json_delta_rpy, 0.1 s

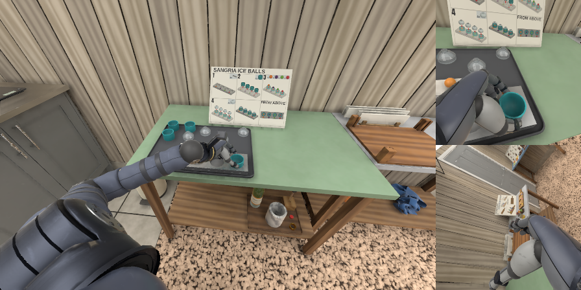R 421 -355 496, 89 45 7, 45 -85 -29, 96, tips 15 -12 123, 21 106 124, 4 106 125, -13 107 122, -28 104 102. L 537 244 50, 36 -59 -72, -85 -52 0, 33, tips 15 -12 124, 15 -75 125, 6 -45 63, -10 -43 56, -22 -41 51. Base. Head 34 41. Camera 120 48 515, 63 42 -65, 56 -83 0

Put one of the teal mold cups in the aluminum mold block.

{"left": {"grip": 0.32, "thumb": {"thumb_x": 0.0, "thumb_y": 5.1, "thumb_z": 0.0}, "index": {"index_x": 0.0, "index_y": -5.0, "index_z": 0.0}}}
